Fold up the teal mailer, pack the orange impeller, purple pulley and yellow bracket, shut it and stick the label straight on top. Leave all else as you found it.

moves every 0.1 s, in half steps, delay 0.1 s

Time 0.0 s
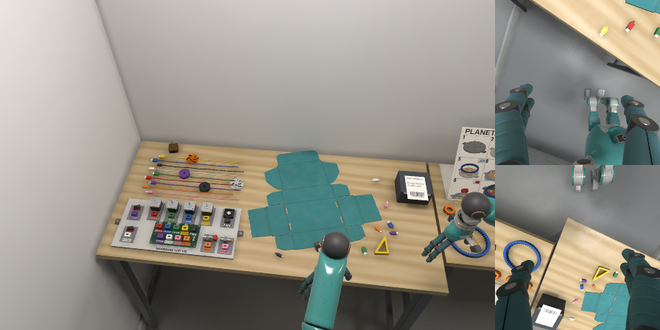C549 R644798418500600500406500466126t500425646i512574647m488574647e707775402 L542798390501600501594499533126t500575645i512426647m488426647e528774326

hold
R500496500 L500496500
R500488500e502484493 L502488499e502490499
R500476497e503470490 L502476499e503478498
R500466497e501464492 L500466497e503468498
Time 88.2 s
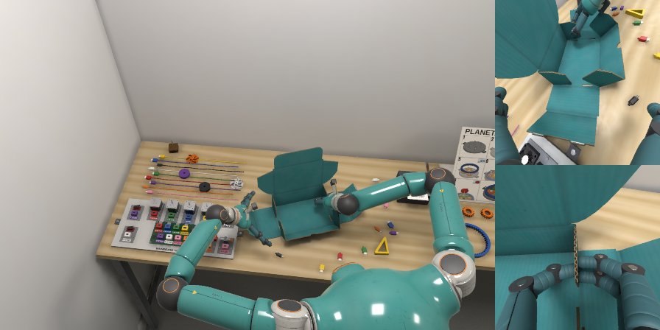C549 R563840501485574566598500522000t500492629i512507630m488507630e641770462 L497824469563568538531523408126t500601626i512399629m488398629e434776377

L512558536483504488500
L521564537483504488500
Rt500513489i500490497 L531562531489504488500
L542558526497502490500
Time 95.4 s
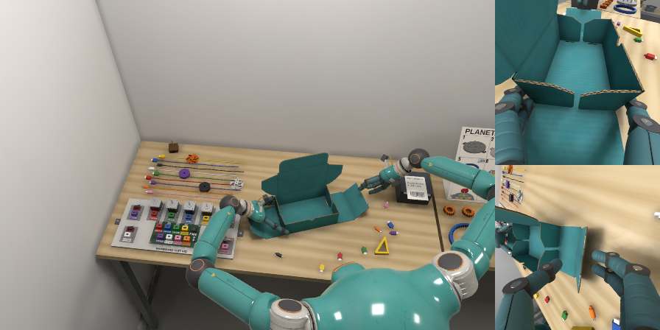C549 R602827502436577507574558534044t500468646i512530647m488530647e682765441 L514841482578560519525498403126t500578644i512421644m488425646e450794400

R500502500t500506500i500495500m500495500 Lt500496502i500504502
R498514497499500498500t500510500
R495526496499502498500t500505500i500495500m500495500 Lt500494503i500507503m500504501
R494530495500502497500t500506500i500495500m500495500 Lt500492504i500509504m500506502
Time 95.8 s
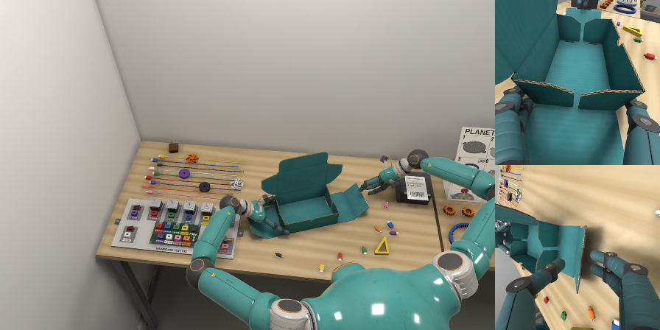C549 R601829502437577506574558533034t500475646i512526647m488526647e682766441 L514841482578560519525498403126t500578644i512420644m488424646e450794400

R492530496t500505500i500495500m500495500 Lt500493503
R489528496500502500500i500495500m500495500
R486526495500502500500t500505500i500495500m500495500 Li500506502
R484522495t500505500i500495500m500495500 Lt500495502i500505502m500503501
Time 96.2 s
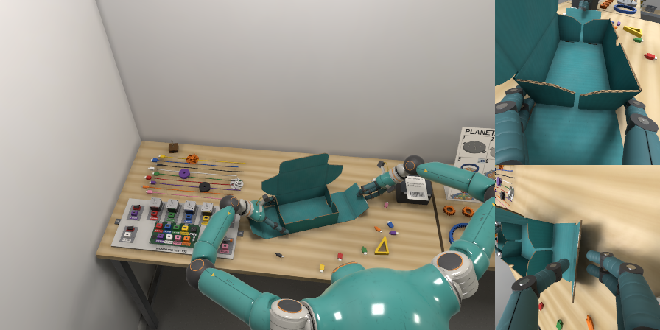C549 R599836501438578507575557532023t500481646i512520647m488520647e681769442 L514841482578560519525498403126t500577645i512422645m488426647e450794400

R483518498t500505500i500495500m500495500 Lt500496501m500502500
R489510498t500505500i500495500m500495500 Li500504501m500501500
Rt500505500i500495500m500495500
Rt500505500i500495500m500495500 Lt500497501i500503501m500501500
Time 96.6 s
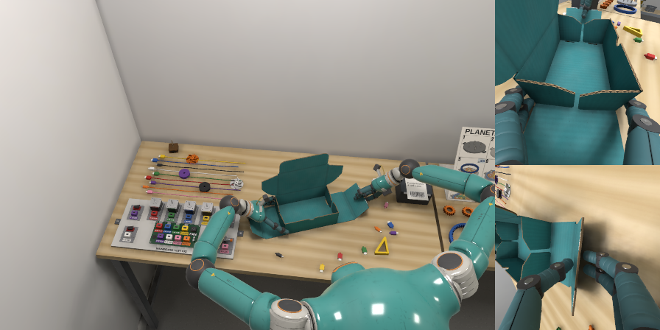C549 R596839500438578508576557532011t500487646i512515647m488515647e680770443 L514841482578560519525498403126t500577644i512422644m488425646e450794400

Rt500505500i500495500m500495500 Lm500500501
Rt500505500i500494500m500495500 Lm500500501
R499496498500500497500t500506500i500494500m500495500 Lt500497502
R490482497503502490500t500501500i500499500m500494500e492472506 Lt500495503i500506503m500504501
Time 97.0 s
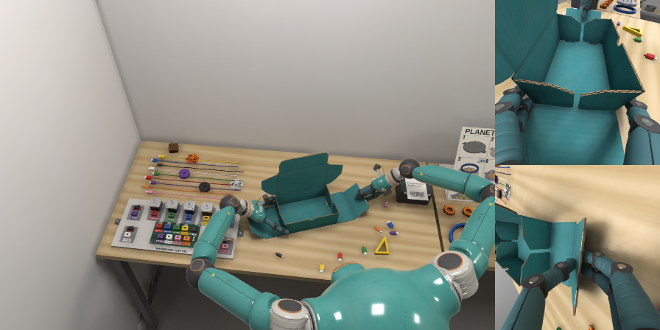C549 R596838500439578508576556532002t500491646i512511648m488509647e680769443 L514841482578560519525498403126t500578644i512421644m488424646e450794400

R479466496504506482500t500502499i500497499m500499500 Lt500494503i500507503m500505501
R471454495505508474500t500506497i500493497m500497498 Lt500490504i500510504m500507502
R466454491507508470500t500511495i500491496m500495497
R463456491507508467500t500512494i500490496m500493496 Lt500491503
